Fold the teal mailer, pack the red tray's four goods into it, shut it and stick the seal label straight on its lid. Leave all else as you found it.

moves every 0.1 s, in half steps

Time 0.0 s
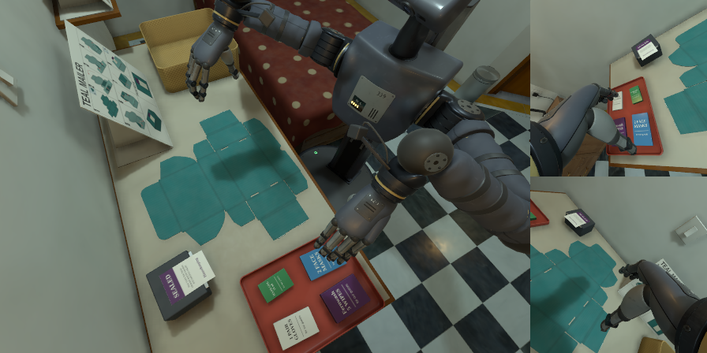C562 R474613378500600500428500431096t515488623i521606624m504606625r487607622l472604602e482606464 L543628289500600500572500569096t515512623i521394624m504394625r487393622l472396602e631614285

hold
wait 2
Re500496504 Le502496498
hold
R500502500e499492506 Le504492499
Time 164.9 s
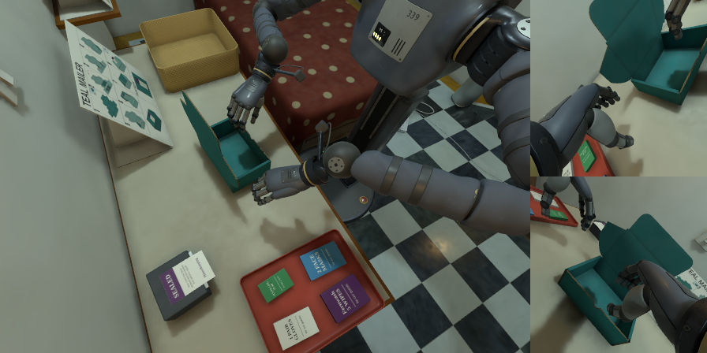C562 R491648378484597480445474420044t515518624i521576625m504576625r487577621l473578610e506624486 L514650321493600504599506509077t515499624i521407625m504406625r487406622l473409608e607582280

R452494546509490493500 L529500463499432492500
R452492546509492493500 L531502462499432492500
R454490545509492495500 L533504460499434492500e492506503
R454490545509490495500 L535508460499434492500
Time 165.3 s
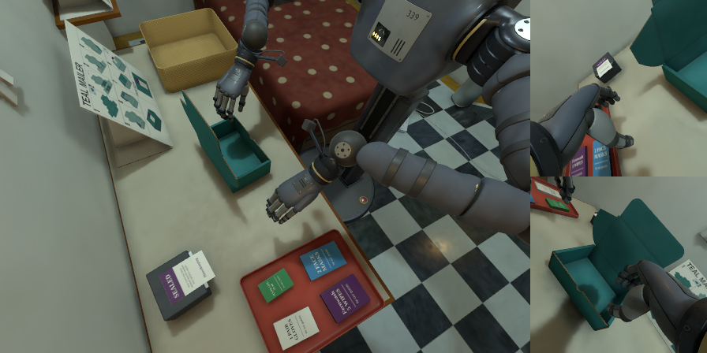C562 R481646388489598485450482415044t515518624i521576625m504576625r487577621l473578610e503613496 L520650312497600501583502555077t515499624i521407625m504406625r487406622l473409608e608585280

R452492546509490495500 L535512458499434494500
R452492546509492495500 L536518454499434494500
R454492545509492495500 L539524448499434494500e494516503
R456492545509490495500 L541528447500432496500e496516503
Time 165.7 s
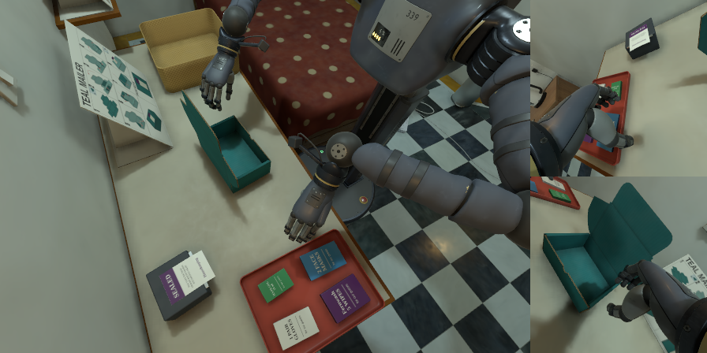C562 R471644398494599491455489411044t515518624i521576625m504576625r487577621l473578610e502604502 L529654302499600500548500588077t515499624i521407625m504406625r487406622l473409608e607588280

R456492543509492495500 L543534445500432498500e498516504
R459492541509492495500 L541536443500434498500e496510503
R463494538507492495500 L541538443500434498500e498510502
R466494534507494495500 L541536443500436498500e498514504
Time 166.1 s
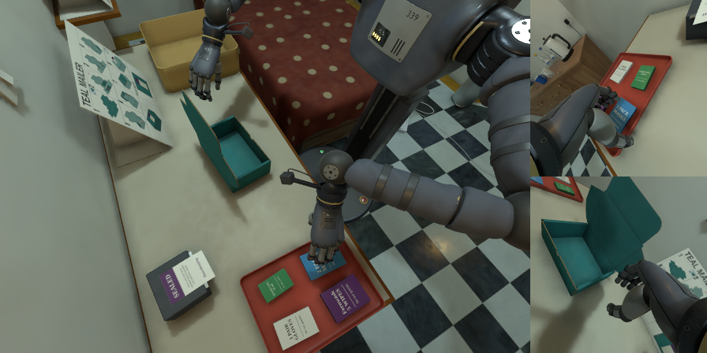C562 R463643406497600495460495408044t515518624i521576625m504576625r487577621l473578610e502599505 L536660291499600501506499600077t515499624i521407625m504406625r487406622l473409608e607591281

R470496529506494497500 L539532448498442498500
R475494523504494499500 L532526456498448500500
R479496522504496499500 L527522465500458500500
R481496520504496499500 L519516474500468498500
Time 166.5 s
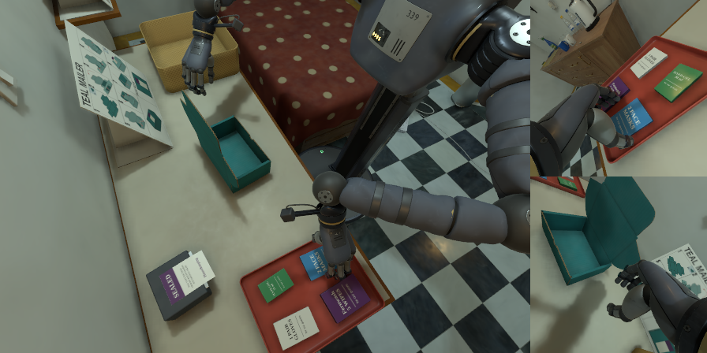C562 R457642412500600500464499407044t515518624i521576625m504576625r487577621l473578610e502597505 L544667281500600500465500594077t515499624i521407625m504406625r487406622l473409608e608594281

R488498513502498498500 L512510485500482498500
hold
hold
hold
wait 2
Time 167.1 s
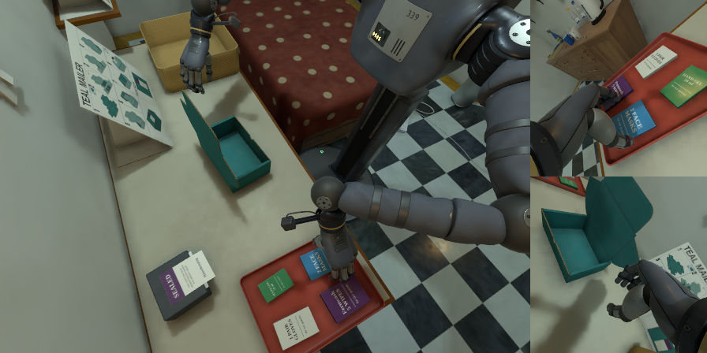C562 R456642413500600500464500407044t515518624i521576625m504576625r487577621l473578610e502597505 L545668280501600500460500592077t515499624i521407625m504406625r487406622l473409608e608595282

R502498500 L502498502
R506496503 L504496502
R506496503 L504496502
hold
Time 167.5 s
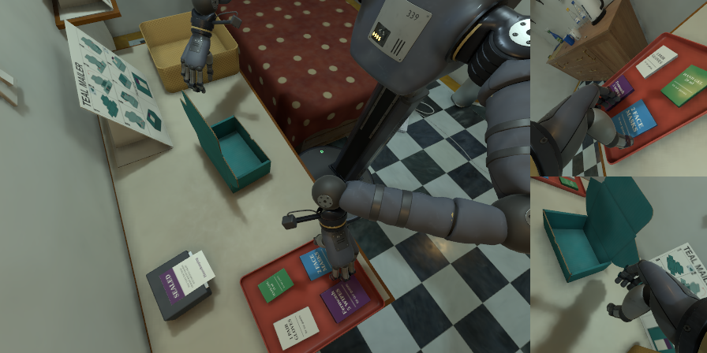C562 R457641414500600500465500407044t515518624i521576625m504576625r487577621l473578610e502596506 L546667280501600500460500592077t515499624i521407625m504406625r487406622l473409608e608595282

R502500500
L500500500
hold
L502508502
L502526502
L500540504
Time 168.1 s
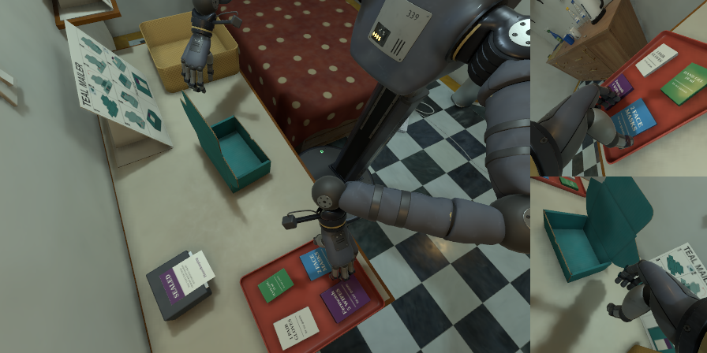C562 R457641414500600500464500407044t515518624i521576625m504576625r487577621l473578610e502596506 L546669281501600500460500592077t515499624i521407625m504406625r487406622l473409608e608596282

L498546502
L500544502e489514507
L502534500
L500520500
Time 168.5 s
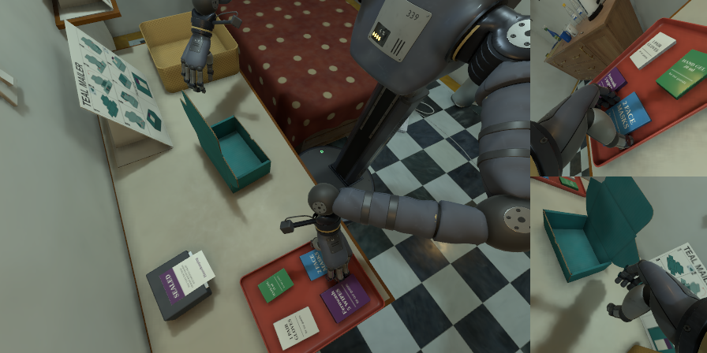C562 R457641414500600500464500407044t515518624i521576625m504576625r487577621l473578610e502596506 L546678281501600500460500592077t515499624i521407625m504406625r487406622l473409608e606599283

L500510502
hold
Lt500501500m500501501
hold
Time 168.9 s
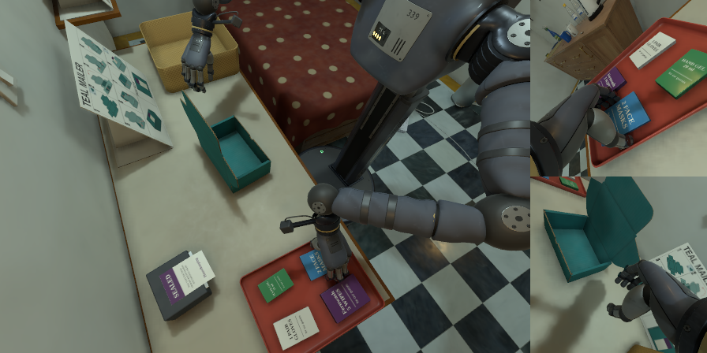C562 R457641414500600500464500407044t515518624i521576625m504576625r487577621l473578610e503596506 L545678281500600500460500592077t514499624i521407625m504406625r487406622l473409608e606600283

Lt501495500i500505500m500506501r500505500l499505501
Ll499505501
Li500505500r500505500l499503500
Lt500495500i500505500r500505500l499499499
Lt500495500i500505500r500505500l499497498
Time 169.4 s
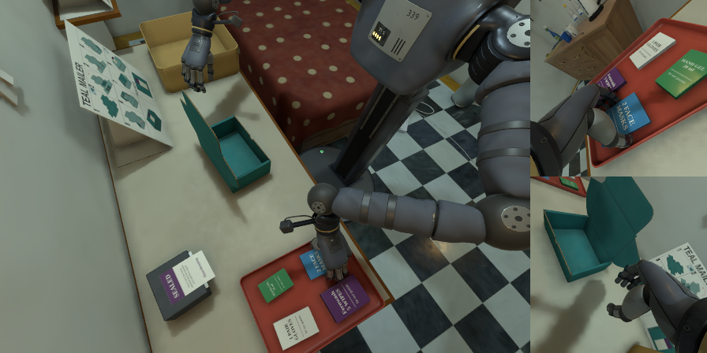C562 R457641414500600500464500407044t515518624i521576625m504576625r487577621l473578610e502596506 L545678281501600499460501592071t515496624i521413625m504407625r487412622l473417611e606600283

Lt500499500i500501500m500501500r500505500l499495498
Lt500494500i500502500m500502500r500501500l499492498
Lt501488500i500505500m500503500
Lt501483500i500507500m500505500r500501500
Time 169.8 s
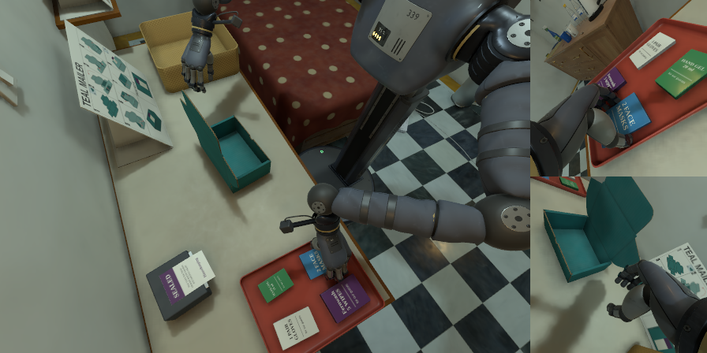C562 R457641414500600500464500407044t515518624i521576625m504576625r487577621l473578610e502596506 L545678281500600500460501592070t515495624i521413625m504408625r487414622l472412610e606600283

Lt501484500i500508500
Lt501484500i500510500m500505501
Lt501484499i500511499r500503500
hold
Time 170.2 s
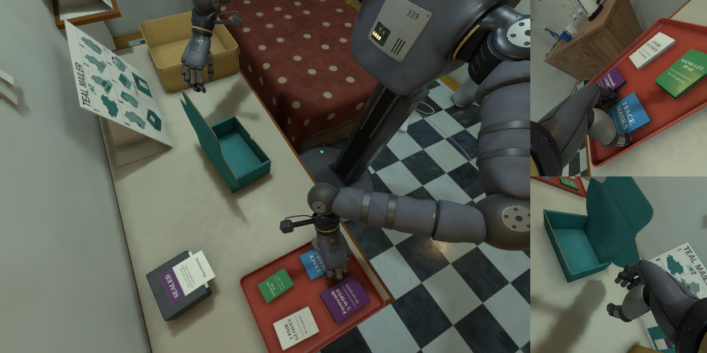C562 R457641414500600500464500407044t515518624i521576625m504576625r487577621l473578610e503596506 L545678281500600500460500592066t515493624i521414625m504411625r487413622l472410609e606600283

hold
hold
L502484500
L497456506502504500500
L481426526500512502500
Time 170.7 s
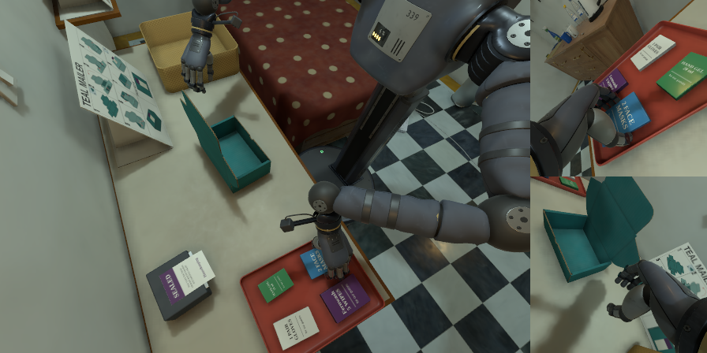C562 R457641414500600500464500407044t515518624i521576625m504576625r487577621l473578610e502596506 L545674281501600500461500592065t515493624i521414625m504412626r487413622l472410609e607598283

L463416552500522500500e476468497
L444436578500536500500e453476506
L428462596500544500500e433490518
L423478603500548500500e424500527
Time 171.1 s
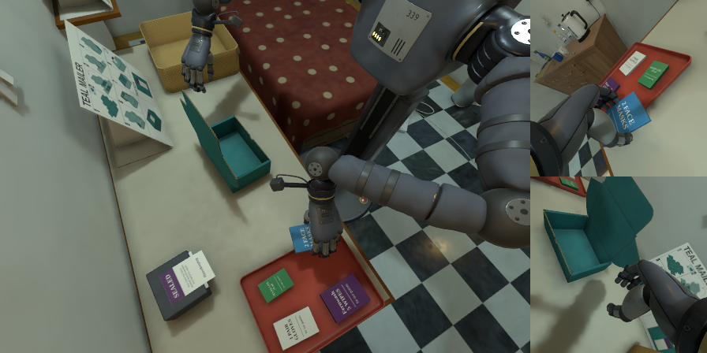C562 R457641414500600500464500407044t515518624i521576625m504576625r487577621l473578610e502596506 L534661297500600500484500599065t515493624i521414625m504412626r487413622l472410609e598594284

L423480603500548500500e424498531
L425482603502548500500e425500537
L422480605502548500500e424494541
L422482605500548500500e426494545
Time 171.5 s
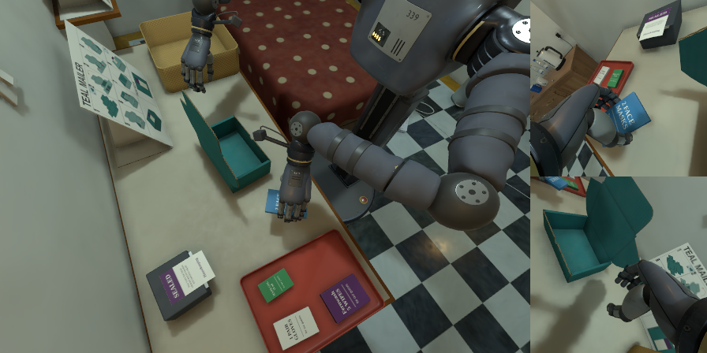C562 R457641414500600500464500407044t515518624i521576625m504576625r487577621l473578610e502596506 L517657319500600500520499598065t515493624i521414625m504412626r487413622l472410609e581593292

R500502500 L423484603500546500500t499484499i500511500m500501499r501503500e427492549
L423488603502546502500e433492552
L423492603502548502500e437494557
L423496603500548502500e440496561
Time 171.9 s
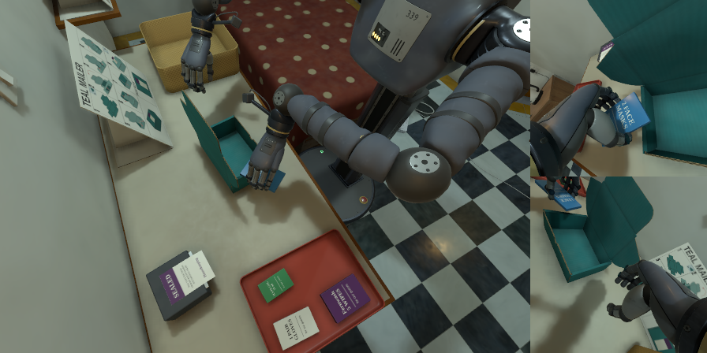C562 R457641414500600500464500407044t515518624i521576625m504576625r487577621l473578610e502596506 L500654341501600500553499585065t514493624i521414625m504412625r488413622l472410609e566591303

L423502603500546502500e441498567
L423510603502544500500e447502570
L426524596502542500500e455514571
L445554570500532502500t501485499i499511500e470530561
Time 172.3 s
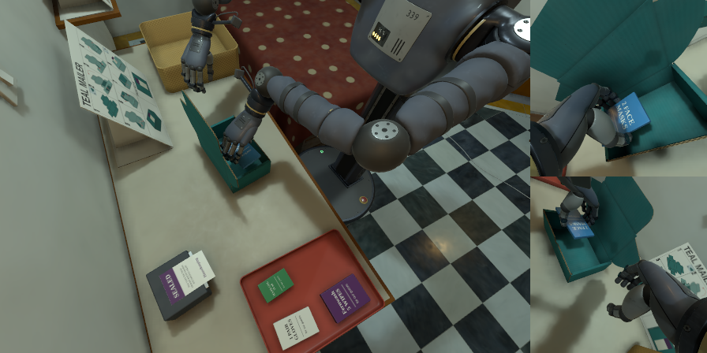C562 R457641414500600500464500407044t515518624i521576625m504576625r487577621l473578610e502596506 L484656363501600500577499563065t514493624i521414625m504412625r488413622l472410609e555592318

L469582542500520502500e486544547
L488588517502508502500e498546530
L498578502
L500560496e511546511
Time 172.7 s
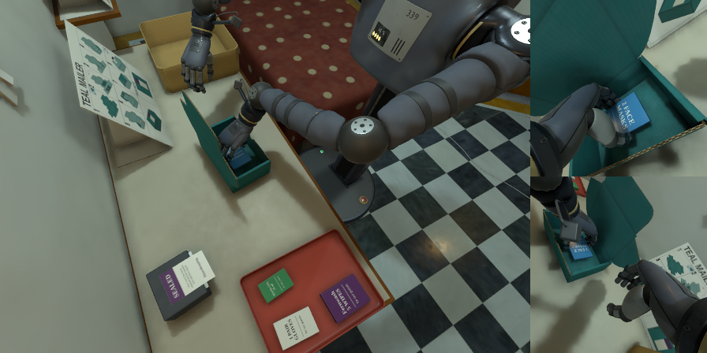C562 R457641414500600500464500407044t515518624i521576625m504576625r487577621l473578610e502596506 L479673368501600500583500556065t514493624i521414625m504412625r488413622l472410609e553601326

L502544500t501488500i500508500m500501500r500502500e515546508
L502524498t500496500i500503500m500501500r500501500
Lt500501500i500499500m500499500r500499500l500499500
Lt500502500i500498500m500497500r500498500l500498499
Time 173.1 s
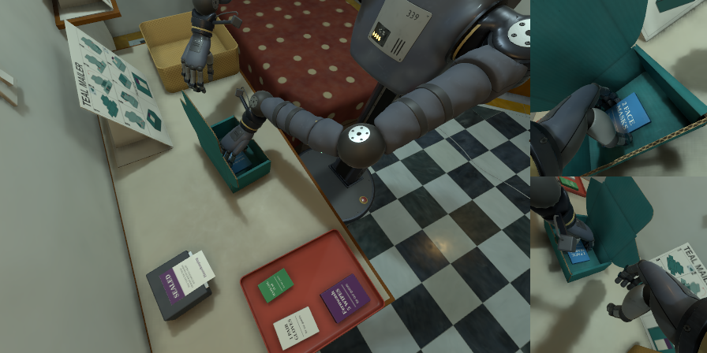C562 R457641414500600500464500407044t515518624i521576625m504576625r487577621l473578610e502596506 L479679369500600500583500556067t515494624i521413625m504412625r488413622l472410609e555607327

Lt500502500i500496500m500496500r500496500l500496499
L500504498t500503500i500495500m500494500r500495500l500495498
Lt500505500i500494500m500494500l500496499
Lm500494501
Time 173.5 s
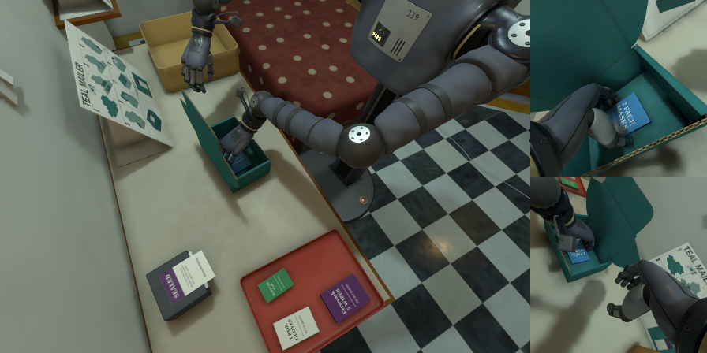C562 R457641414500600500464500407044t515518624i521576625m504576625r487577621l473578610e502596506 L479679368500600500583500556075t515497624i521408625m504408624r488408622l472406607e555607327

Lm500495501
Li500501500
Lt500499500m500495501
hold
hold
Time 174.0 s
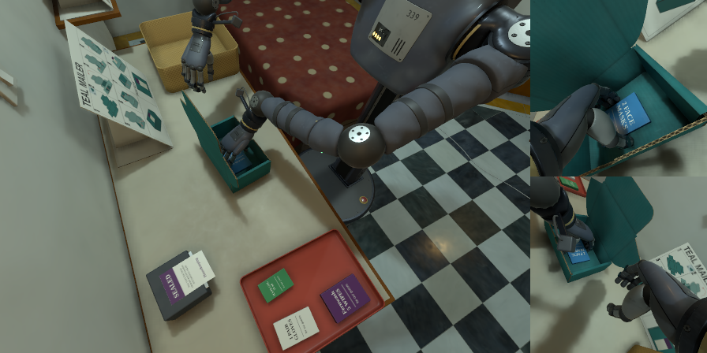C562 R457641414500600500464500407044t515518624i521576625m504576625r487577621l473578610e502596506 L479678369499600500583501556078t515500624i521407625m504406625r488407622l473407608e555607327

L500476498
L500444496500502498500r500499500l500498499
L508408485502508498500m500502500
L524394469500518500500t500501500i500499500r500498500l499497499e517436430
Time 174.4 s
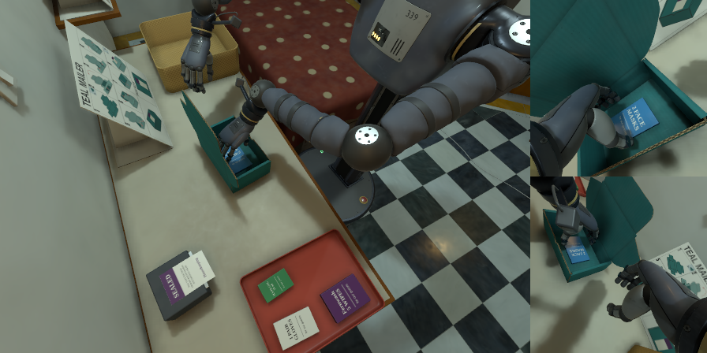C562 R457641414500600500464500407044t515518624i521576625m504576625r487577621l473578610e502596506 L480665367500600500585500553079t515500624i521407625m504404626r488406622l473408608e555602322

L550414440500536500500m500503499
L571448412500552498500t500502500i500498500m500501499r500498500l499496498
L584478394502560498500e617462369
L586492390502562500500i500498500m500499500l500498499e631460383
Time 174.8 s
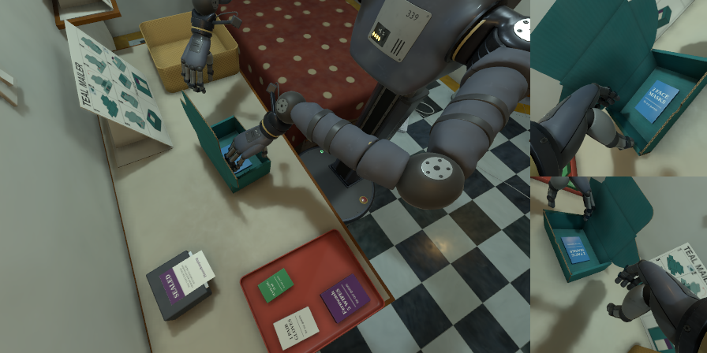C562 R457641414500600500464500407044t515518624i521576625m504576625r487577621l473578610e502596506 L495655348500600500598500518081t515502624i521405625m504405625r488404622l473407608e571591298

L588500390500562500500r500499500e637462404
L586504392500558498500e632458426
L582510389502552498500e624456445
L578514389502546500500e605452463
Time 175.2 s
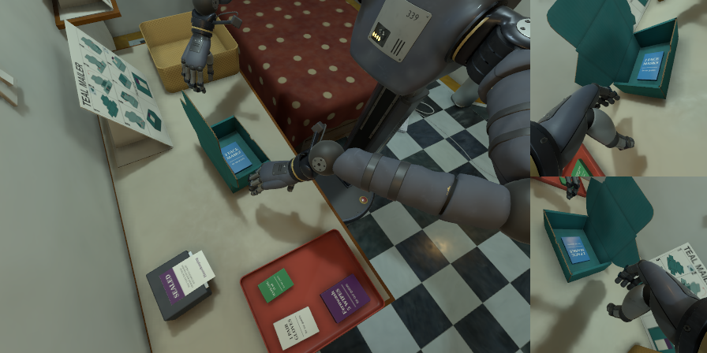C562 R457641414500600500464500407044t515518624i521576625m504576625r487577621l473578610e502597506 L513656325500600500597500477082t515502624i521404625m504405625r488404622l473405607e599582282

L571516396502538500500
L562514407500532500500
L558514410500530500500
L560516407500534500500e577536495
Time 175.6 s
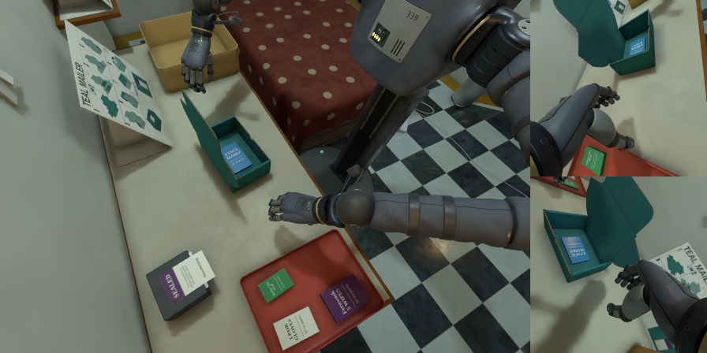C562 R457641414500600500464500407044t515518624i521576625m504576625r487577621l473578610e502597506 L527659305500600500589500454082t515502624i521404625m504405625r488404622l473405607e616578278

Re498494500 L567516401500536498500e568544502
L573518396500538498500e554528503
L574518390500540500500
L574520390500542500500
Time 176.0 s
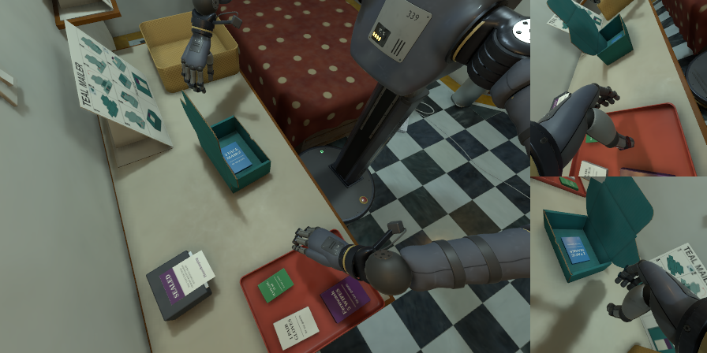C562 R457641414500600500464500407044t515518624i521576625m504576625r487577621l473578610e502596506 L542663283500600500573500431082t515502624i521404625m504405625r488404622l473405607e628585278

L572518394500540500500
L564516405500536500500
L557514416498532500500e476508499
L545512433498526498500
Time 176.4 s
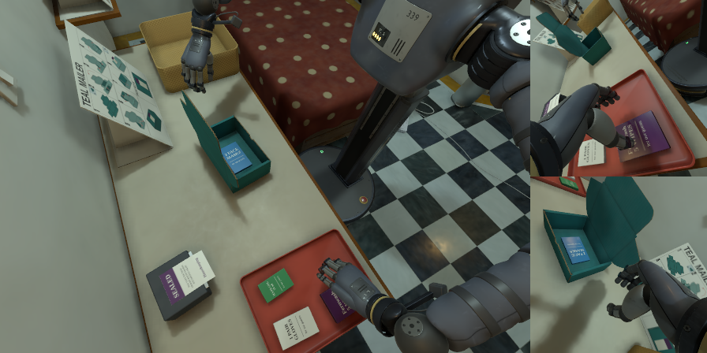C562 R457641414500600500464500407044t515518624i521576625m504576625r487577621l473578610e502596506 L556666263500600501553501415082t515502624i521404625m504405625r488404622l473405607e627589279

L532508450498520498500
L517506474
L505502491498504500500
hold
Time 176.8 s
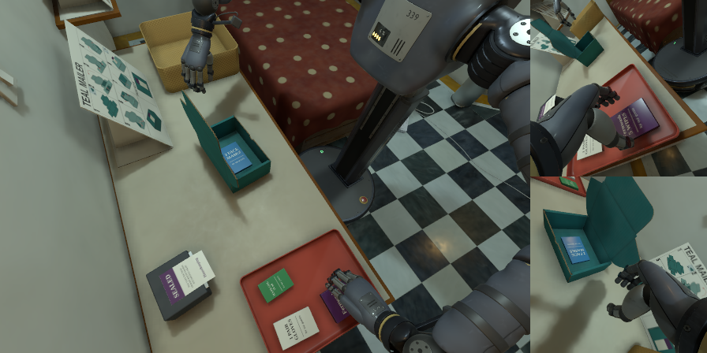C562 R457641414500600500464500407044t515518624i521576625m504576625r487577621l473578610e502596506 L559667258500600500547500412082t515502624i521404625m504405625r488404622l473405607e624590279

hold
L500518502500498500500
L498536504500496500500
L498546504
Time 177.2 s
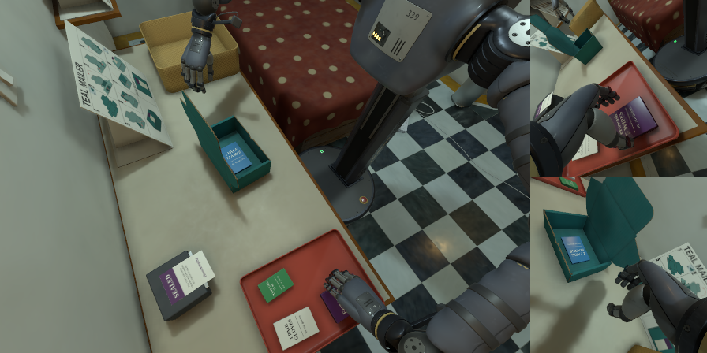C562 R457641414500600500464500407044t515518624i521576625m504576625r487577621l473578610e502596506 L559672259500600500549500413082t515502624i521404625m504405625r488404622l473405607e623592279

L498544502
L500538502
L500528502
L500516502
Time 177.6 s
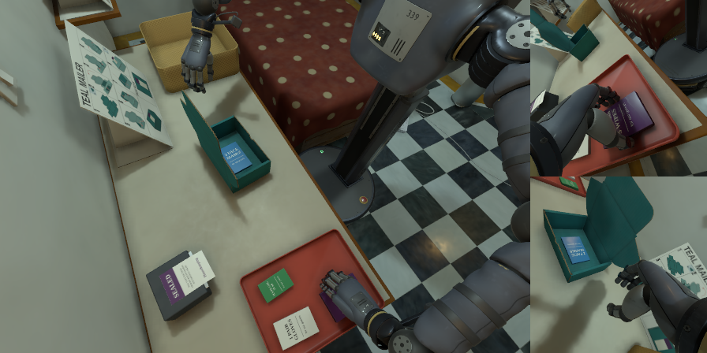C562 R457641414500600500464500407044t515518624i521576625m504576625r487577621l473578610e502596506 L558678259499600501549501413082t515502624i521404625m504406624r488404622l473405607e620596280

Lm500499501
Lt501500500m500498501
hold
Lt501495500i500504500m500505501r500504500l500505502
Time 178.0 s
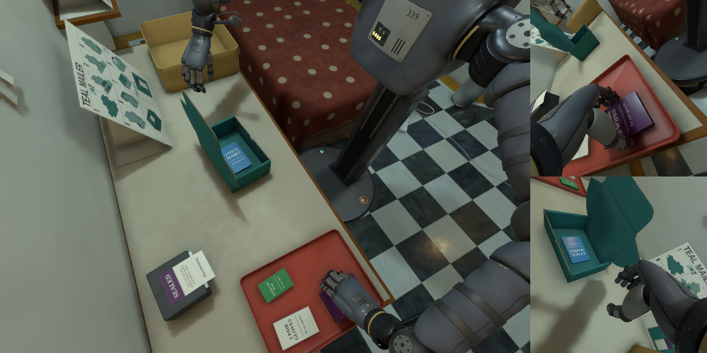C562 R457641414500600500464500407044t515518624i521576625m504576625r487577621l473578610e502596506 L558678259499600501549501413082t515502624i521404625m504406625r488404622l473405607e620596280

Lt500494500i500505500
Lt500494500i500505500r500504500l500505502
Lt500493500i500505500m500505500r500505500l500505501
Lt500493500i500505500m500505500l500504500
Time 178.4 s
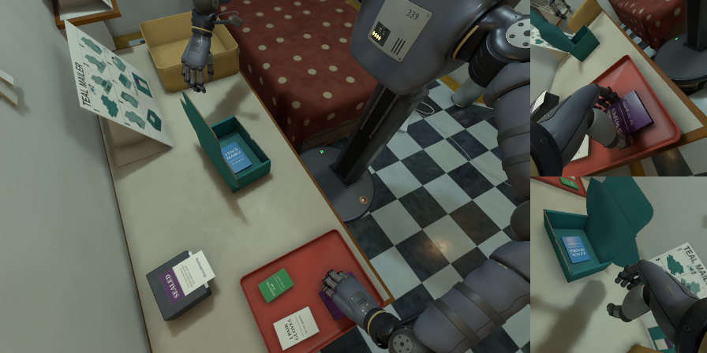C562 R457641414500600500464500407044t515518624i521576625m504576625r487577621l473578610e502596506 L558678259499600501549501413074t515498624i521410625m504408625r488410622l473413610e620596280

Lt500498500i500501500m500505500r500505500l500503500
Lm500505501r499500500l500503499
Lm500505501r500499500l500504500
Ll500504500
Lm500505500l500505500
hold
Ll500504500
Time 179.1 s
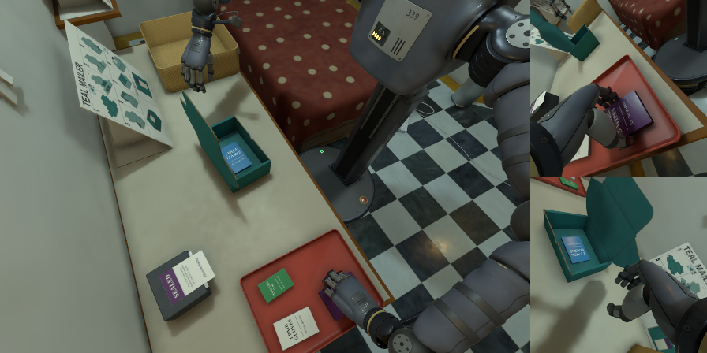C562 R457641414500600500464500407044t515518624i521576625m504576625r487577621l473578610e502596506 L558678259499600501549501413073t515498624i521410625m504410625r488410622l473422609e620596280

Lt500493501i500503501m500501501l500492500
Lt500487501i500506501m500502501r500501500
Lt501482500i500509500m500504500r500502500
hold
Lm500506500
hold
